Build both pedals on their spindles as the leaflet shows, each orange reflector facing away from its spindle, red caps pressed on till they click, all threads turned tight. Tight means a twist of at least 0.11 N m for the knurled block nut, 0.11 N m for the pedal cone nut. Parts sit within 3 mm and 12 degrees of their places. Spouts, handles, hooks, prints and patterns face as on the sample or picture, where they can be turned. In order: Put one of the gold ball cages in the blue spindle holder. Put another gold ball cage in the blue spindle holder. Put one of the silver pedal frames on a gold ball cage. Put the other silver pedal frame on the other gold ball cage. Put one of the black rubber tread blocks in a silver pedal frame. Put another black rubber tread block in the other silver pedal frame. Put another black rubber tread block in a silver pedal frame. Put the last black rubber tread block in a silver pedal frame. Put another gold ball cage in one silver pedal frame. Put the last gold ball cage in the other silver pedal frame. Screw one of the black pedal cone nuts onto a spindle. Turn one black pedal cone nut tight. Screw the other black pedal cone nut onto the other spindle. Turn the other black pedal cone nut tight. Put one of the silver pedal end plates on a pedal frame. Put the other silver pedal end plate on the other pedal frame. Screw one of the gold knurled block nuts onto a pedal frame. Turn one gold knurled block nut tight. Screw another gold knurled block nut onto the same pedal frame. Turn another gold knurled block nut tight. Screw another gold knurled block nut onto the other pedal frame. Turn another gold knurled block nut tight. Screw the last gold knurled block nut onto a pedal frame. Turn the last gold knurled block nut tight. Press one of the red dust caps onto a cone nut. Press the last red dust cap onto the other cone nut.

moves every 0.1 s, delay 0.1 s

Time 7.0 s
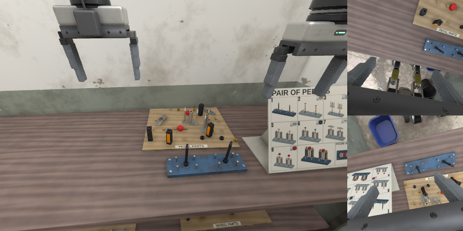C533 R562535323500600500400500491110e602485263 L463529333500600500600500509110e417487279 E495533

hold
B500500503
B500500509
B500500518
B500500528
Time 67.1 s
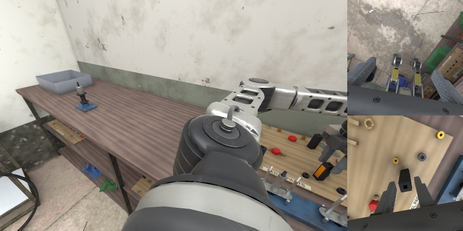C531 R626598323500600500495500400036e556540339 L393528227500600500527500596110e428486165 E426532

hold
hold
R500500500500500500477
hold
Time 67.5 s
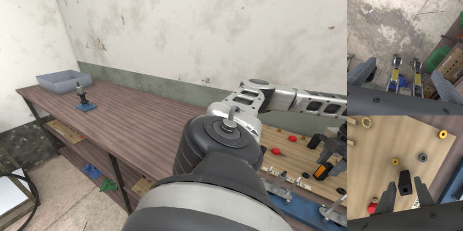C531 R626599323500600500495500400022e556541339 L393528227500600500527500596110e427486165 E426532

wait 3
R500500500500500500490
hold
hold
R498486500
R494471499500501500500
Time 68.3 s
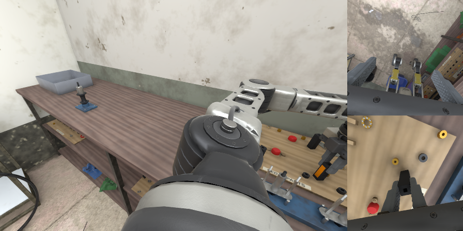C531 R626597324500600500495500400020e556540340 L393528227500600500527500596110e428486165 E426532

R482466496500504500500
R471468494500508500500
R464471494500510500500
R460474493500510501500
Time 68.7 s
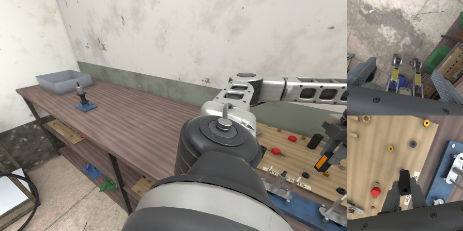C531 R615583321501600501484501401020e547537345 L393528227500600500527500596110e428486165 E426532

R459477492499511501500
R459478492499511501500
R458478492500511501500
R458479492500511501500
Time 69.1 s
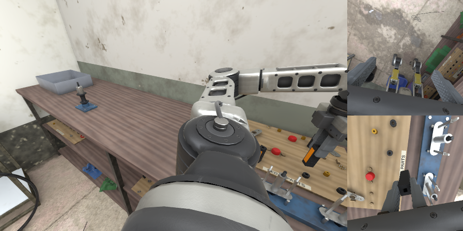C531 R599574318501600500470500404020e537535349 L393528227500600500527500596110e428486165 E426532

R459481493500511501500
R460482493500511501500
R462484493499510501500
R464488493499510500500
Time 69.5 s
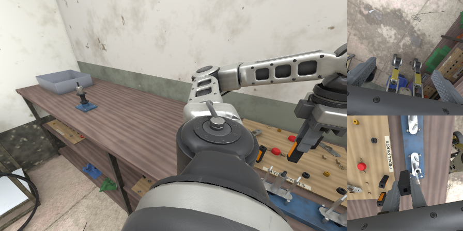C531 R581566315501600501455501411020e526535353 L393528227500600500527500596110e428486165 E426532

R471496495500508500500
R480502496500505501500
R491503498
R498501499
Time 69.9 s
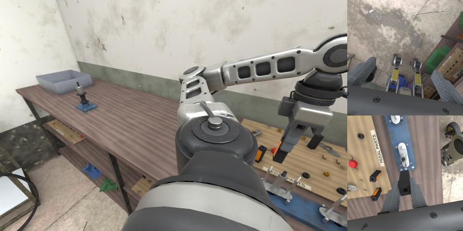C531 R570564313500600500446500416020e517536354 L393528227500600500527500596110e428486165 E426532

hold
R500500500500501500500
hold
hold
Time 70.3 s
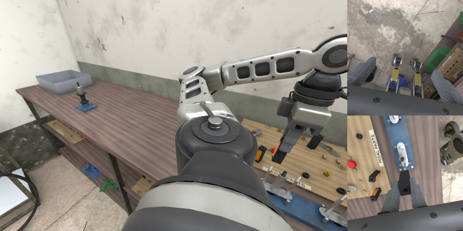C531 R570564313500600500446500416020e516536354 L393528227500600500527500596110e428486165 E426532

R500508501
R499516501
R499515501
R500511501
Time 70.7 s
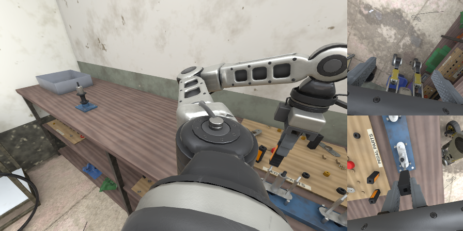C531 R569570313500600500446500416020e514536354 L393528227500600500527500596110e427486165 E426532

R500509500
R500507500
hold
R500501500
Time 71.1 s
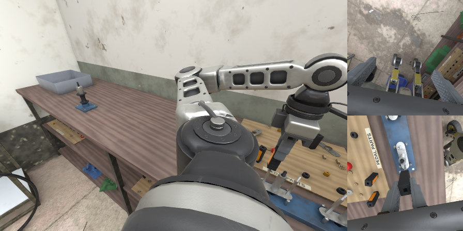C531 R569572313500600500446500416020e513535354 L393528227500600500527500596110e428486165 E426532

hold
hold
R500507500
R500515500
R500523500
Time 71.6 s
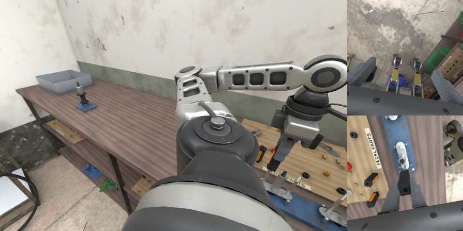C531 R570574313500600500446500416020e512535354 L393528227500600500527500596110e428486165 E426532

R500529500
R500531500
R500529500
R500521500
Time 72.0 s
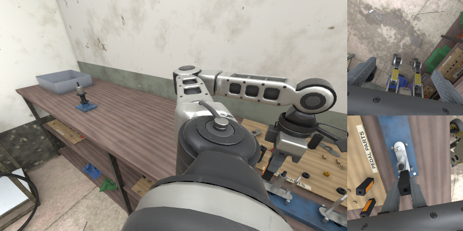C531 R570586313500600500446500416020e510535354 L393528227500600500527500596110e428486165 E426532

R500512500e499504501
R500505500e500505500
R500501500e500502500
Re500499500
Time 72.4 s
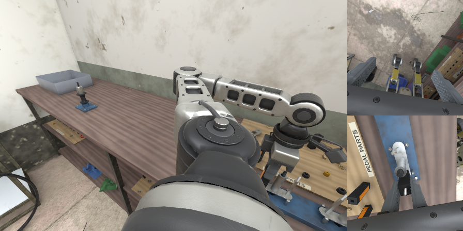C531 R570592313500600500446500416021e510535354 L393528227500600500527500596110e427486165 E426532

hold
R500500500500499500510
R500500500500499500509
R500500500500500500500
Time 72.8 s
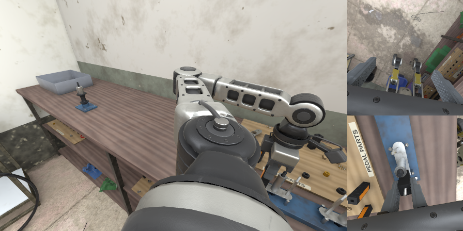C531 R570591316500600500446500416030e510534357 L393526230500600500527500596110e428484167 E426532

hold
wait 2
R500484500
R500469501500499500500
R502467505500495500500
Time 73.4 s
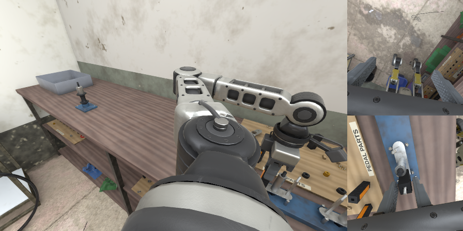C531 R570588316500600500446500416030e510534357 L393526230500600500527500596110e428484167 E426532

R504472509500490500500
R506483513500485500500
R507494515500483501503
R507500516500482501500
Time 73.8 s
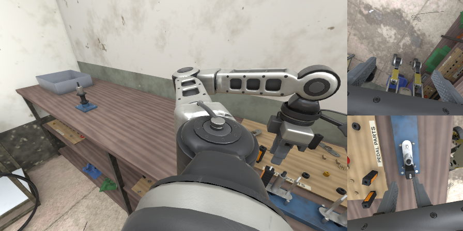C531 R572576320501600500459500409030e511534357 L393526230500600500527500596110e428484167 E426532

R507502517500481500500
R507504517500481499500
R507505516500482500500
R507505516500482500500
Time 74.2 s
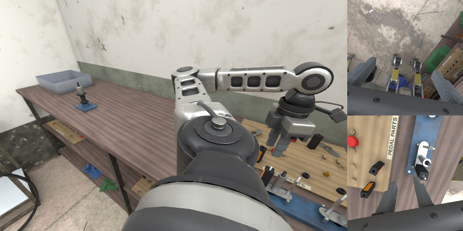C531 R575577328500600500490500401033e510534357 L393526230500600500527500596110e428484167 E426532

R508505516501482500500
R507505517501482500500
R507506516500482500503
R507507516500481500500
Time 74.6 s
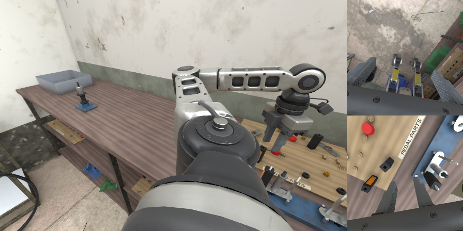C531 R578579334500600500514500401033e510533357 L393526230500600500527500596110e428484167 E426532

R507507516500481500500
R508509516500482499500
R507511516500483500500
R505512513500487500500
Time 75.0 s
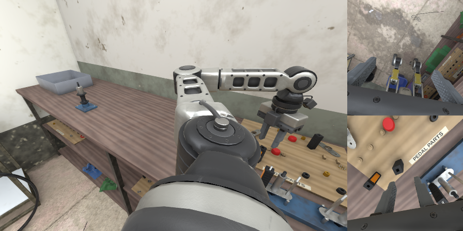C531 R581582342500600500542500409036e511533357 L393526230500600500527500596110e428484167 E426532

R503513508501491500500
R502508504501495500500
hold
hold
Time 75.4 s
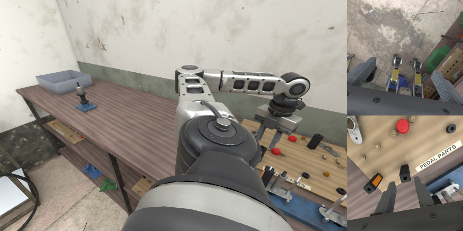C531 R583587346500600500555500417036e512533357 L393526230500600500527500596110e428484167 E426532

R500500500
R500502500
R500509500
R500516500
R500519500
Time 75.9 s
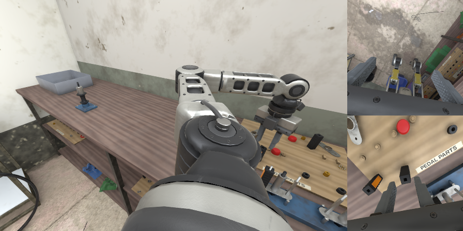C531 R583589346500600500555500417036e512533357 L393526230500600500527500596110e428484167 E426532

R500518500
R500514500
R500510500
hold
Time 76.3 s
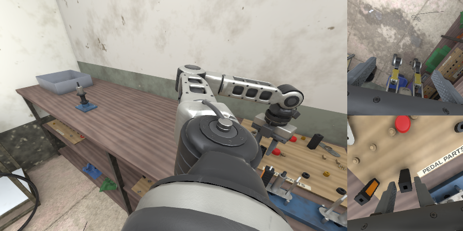C531 R583597346500600500555500417036e513532357 L393526230500600500527500596110e428484167 E426532

R500501499
R501500499500500499477
hold
hold
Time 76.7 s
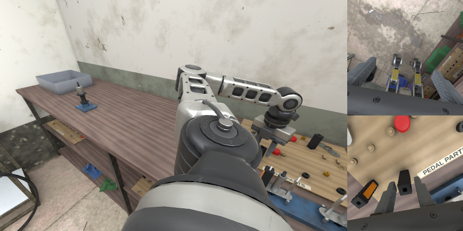C531 R583598346500600500555500417022e513532357 L393526230500600500527500596110e428484167 E426532

hold
hold
hold
R501485497500502500490
R503470492500506500500
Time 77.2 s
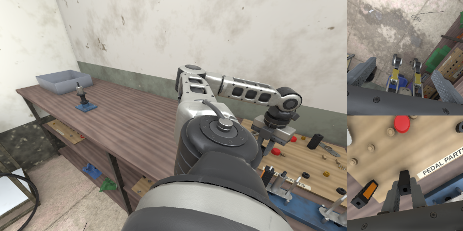C531 R584595345501600500554500416020e513532357 L393526230500600500527500596110e428484167 E426532

R505468484500511501500
R508473477500515501500
R510477474500517500500
R510480474500517500500
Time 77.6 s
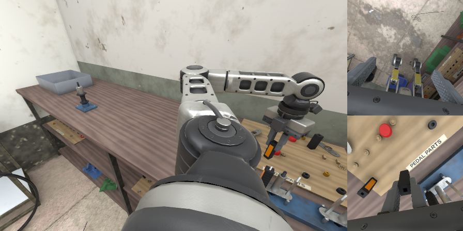C531 R587583336500600500535500407020e518533356 L393526230500600500527500596110e428484167 E426532

R510482474499517500500
R510483474499517500500
R509484474500517500500
R509485474500517500500
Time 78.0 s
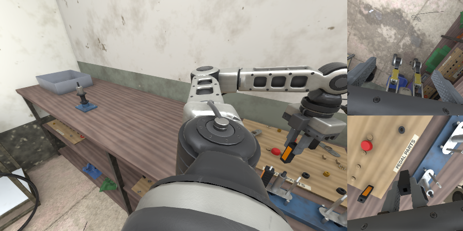C531 R591575325500600500510500400020e527533355 L393526230500600500527500596110e428484167 E426532

R510485474500517500500
R510485474500517500500
R509485475500517500500
R509485475500517500500
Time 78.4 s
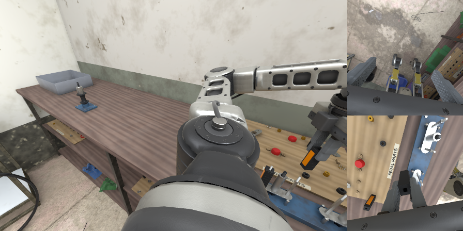C531 R595569314500600500486500401020e535533353 L393526230500600500527500596110e428484167 E426532

R510486474500517500500
R510487474500517500500
R509489474500517500500
R509491476500516500500
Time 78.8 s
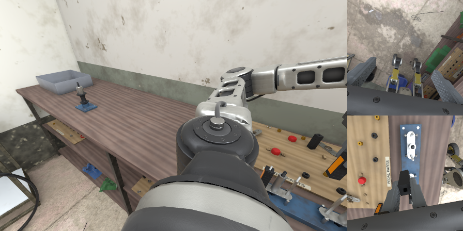C531 R599563303500600500461500408020e546532348 L393526230500600500527500596110e428484167 E426532

R507497482500512500500
R505503487499508500500
R502504493
R500502499500501500500
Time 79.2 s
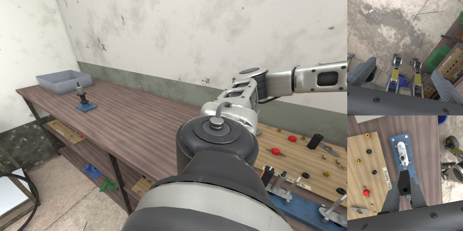C531 R602562295500600500446500416020e554532344 L393526230500600500527500596110e428484168 E426532

hold
R500500500
R500501500
R500508501
R500516502
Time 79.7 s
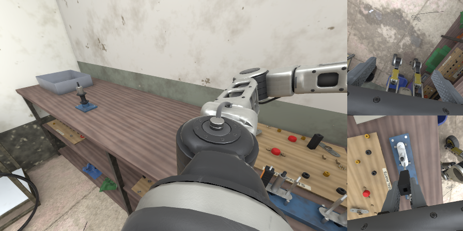C531 R602564296500600500446500416020e554532344 L393526230500600500527500596110e428484167 E426532

R501516501500499500500
R501511500
R500508500
R500507500
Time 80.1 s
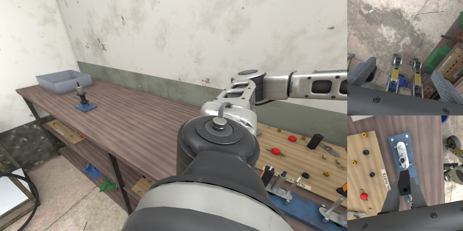C531 R602569296500600500447500415020e553533345 L393526230500600500527500596110e428484167 E426532

hold
hold
hold
R500507500
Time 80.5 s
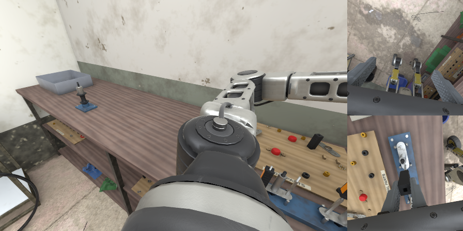C531 R602571296500600500447500415020e552534345 L393526230500600500527500596110e428484167 E426532

R500516500
R500524500
R500529500
R500531500
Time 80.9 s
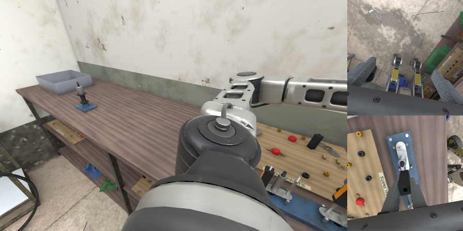C531 R602579296500600500447500415020e551535346 L393526230500600500527500596110e428484167 E426532

R500529500
R499521500
R500512500
R500506500
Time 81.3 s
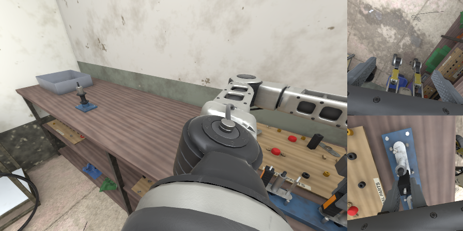C531 R602590296500600500447500415020e550537346 L393526230500600500527500596110e428484167 E426532

hold
hold
R500500500500500500510
hold
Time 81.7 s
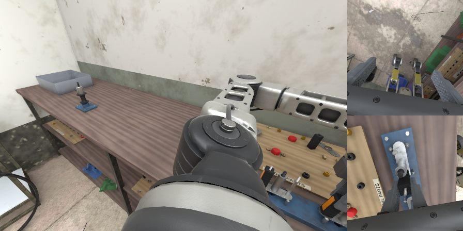C531 R602591296500600500447500415021e550537346 L393526230500600500527500596110e428484167 E426532

hold
hold
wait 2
R500484500
R499469502
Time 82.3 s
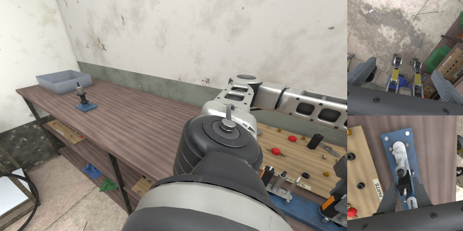C531 R602588296500600500447500415031e550536346 L393526230500600500527500596110e428484167 E426532

R495466510
R490471521
R484482534500501500500
R479494543500501500503
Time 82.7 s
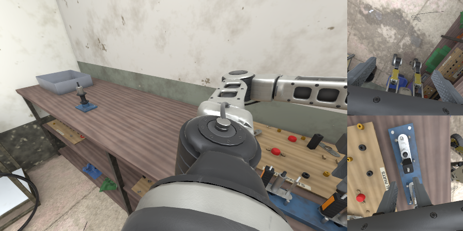C531 R599576303500600500446500416031e547534348 L393526230500600500527500596110e428484168 E426532

R478501546
R477505546500501501500
R477506546e458501510
R478506546
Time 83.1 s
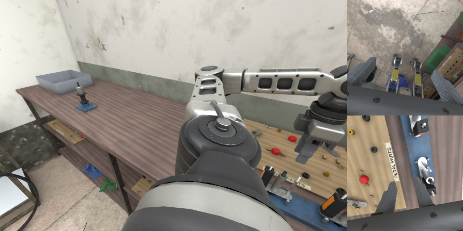C531 R589577323500600500445500416034e528533355 L393526230500600500527500596110e428484167 E426532

R478507546
R478507546501501500500
R479507544
R480508542500501500503
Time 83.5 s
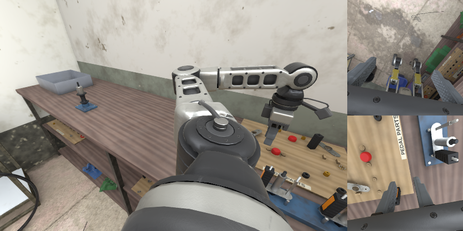C531 R578581340500600500444500417034e510535354 L393528227500600500527500596110e428486165 E426532

R481510539
R483511534
R487513526
R492513518
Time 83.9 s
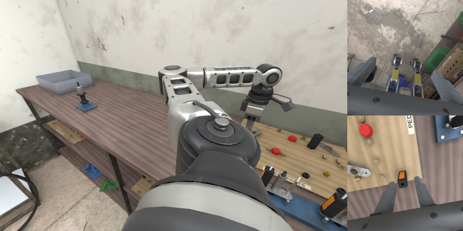C531 R570586356500600499444499417037e499534353 L393528227500600500527500596110e428486165 E426532

R496508509
R499503503501500500500
hold
hold
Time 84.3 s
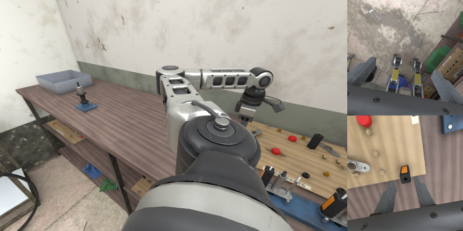C531 R569587363500600500444500417037e498533355 L393526229500600500527500596110e428484168 E426532

hold
hold
R500508499
R500517500
R500519500
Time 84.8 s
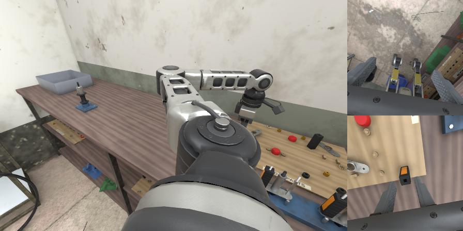C531 R569590363500600500444500417037e498533355 L393526230500600500527500596110e428484168 E426532

R500517500
R500514500
R500510500
R500505500
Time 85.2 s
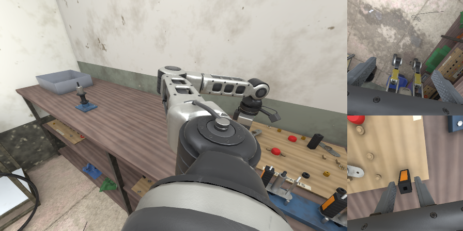C531 R569597363500600500444500417037e498533355 L393526230500600500527500596110e428484168 E426532

hold
hold
R500500500500499500476
hold
R500500500500500500500
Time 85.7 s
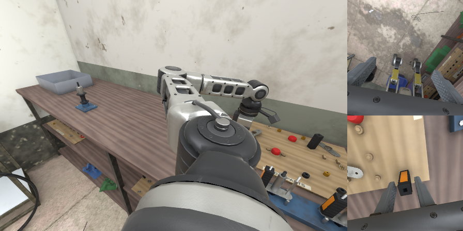C531 R569598363500600500444500417037e498533355 L393526230500600500527500596110e428484168 E426532

hold
hold
hold
R501483495500500500490
R503467488e501502500
